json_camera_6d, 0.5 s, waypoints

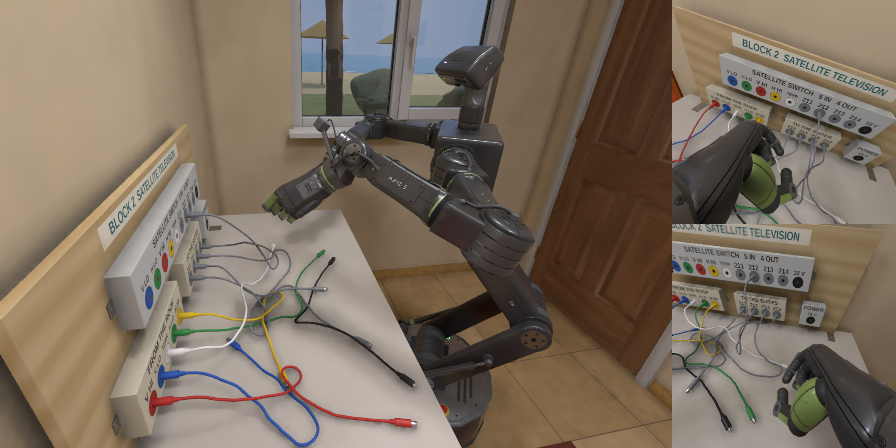R -68 -63 1059, 2 100 -7, -100 2 -8, 0, tips 18 36 107, 18 59 108, 7 43 75, -10 40 66, -22 39 60. L -129 -42 778, -47 31 83, 73 -39 56, 10, tips 18 -30 106, 17 -65 108, 6 -43 74, -10 -40 66, -21 -39 60. Base. Camera 574, 3 -89 -45
{"right": {"position": [-0.068, -0.063, 1.059], "rotation": [0.076, -0.071, -0.995, -0.997, 0.019, -0.077], "gripper": 0.000, "thumb": [0.018, 0.036, 0.107], "index": [0.018, 0.059, 0.108], "middle": [0.007, 0.043, 0.075], "ring": [-0.010, 0.040, 0.066], "little": [-0.022, 0.039, 0.060]}, "left": {"position": [-0.129, -0.042, 0.778], "rotation": [-0.497, -0.867, 0.040, 0.729, -0.392, 0.561], "gripper": 0.010, "thumb": [0.018, -0.030, 0.106], "index": [0.017, -0.065, 0.108], "middle": [0.006, -0.043, 0.074], "ring": [-0.010, -0.040, 0.066], "little": [-0.021, -0.039, 0.060]}, "base": [0.000, 0.000, 0.000]}

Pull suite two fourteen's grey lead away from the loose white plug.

{"right": {"position": [-0.137, 0.051, 1.013], "rotation": [0.199, -0.058, -0.978, -0.976, 0.078, -0.203], "gripper": 0.000, "thumb": [0.018, 0.035, 0.106], "index": [0.019, 0.059, 0.108], "middle": [0.007, 0.044, 0.075], "ring": [-0.010, 0.040, 0.067], "little": [-0.021, 0.039, 0.059]}, "left": {"position": [-0.072, -0.031, 0.753], "rotation": [-0.189, -0.977, 0.097, 0.930, -0.147, 0.336], "gripper": 0.010, "thumb": [0.018, -0.029, 0.106], "index": [0.018, -0.065, 0.107], "middle": [0.006, -0.043, 0.074], "ring": [-0.010, -0.040, 0.066], "little": [-0.021, -0.039, 0.060]}, "base": [0.000, 0.000, 0.000]}
